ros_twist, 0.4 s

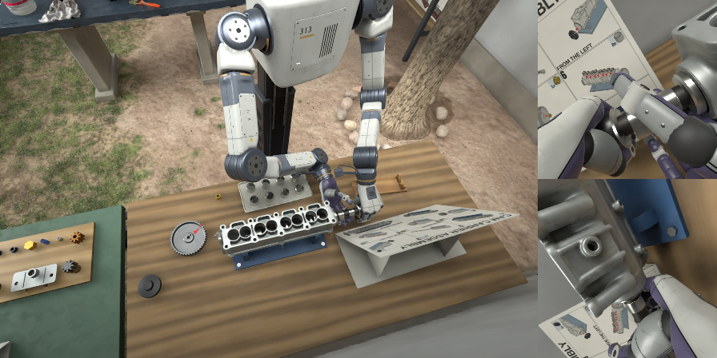R 528 -54 122, 88 17 44, 47 -29 -83, 63, tips 15 10 124, 20 94 124, 4 83 125, -12 84 122, -27 86 109. L 546 3 49, 14 -14 -98, -98 15 -16, 0, tips 17 -44 120, 20 -55 122, 5 -34 106, -9 -31 74, -19 -33 68. Base. Camera 720 -444 950, -44 22 -87, 44 90 1

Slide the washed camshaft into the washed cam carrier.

right_twist: {linear: {x: -0.001, y: 0.000, z: 0.009}, angular: {x: 0.00, y: 0.00, z: 0.00}}
right_gripper: {position: 0.049}
right_thumb: {thumb_x: 0.000, thumb_y: 0.000, thumb_z: 0.000}
right_index: {index_x: 0.000, index_y: -0.030, index_z: -0.006}
right_middle: {middle_x: 0.000, middle_y: 0.000, middle_z: 0.000}
right_ring: {ring_x: 0.000, ring_y: 0.000, ring_z: 0.000}
right_little: {little_x: 0.000, little_y: 0.000, little_z: 0.000}
left_twist: {linear: {x: 0.000, y: -0.002, z: -0.006}, angular: {x: 0.00, y: 0.00, z: 0.00}}
left_gripper: {position: 0.000}
left_thumb: {thumb_x: 0.000, thumb_y: 0.000, thumb_z: 0.000}
left_index: {index_x: 0.000, index_y: 0.000, index_z: 0.000}
left_middle: {middle_x: 0.000, middle_y: 0.000, middle_z: 0.000}
left_ring: {ring_x: 0.000, ring_y: 0.000, ring_z: 0.000}
left_little: {little_x: 0.000, little_y: 0.000, little_z: 0.000}
cmd_vel: {linear: {x: 0.000, y: 0.000}, angular: {z: 0.000}}
